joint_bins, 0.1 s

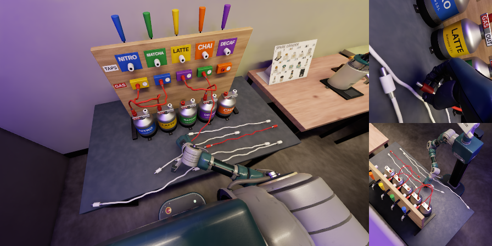R joints 0 35 -46 120 -13 -71 27, 399 -112 37, 16 -35 -92, 92 40 1, 12, tips 15 33 125, 24 60 126, 7 61 126, -10 42 57, -22 42 51. Torso joints 729. Base. Head -16 56. Camera 120 -23 718, 54 -15 -83, -28 -96 0

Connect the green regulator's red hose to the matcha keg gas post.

130 130 127 134 126 125 123 1 128 128 128 128 128 128 128 128 128 128 128 128 128 128 128 128 128 128 128 128 128
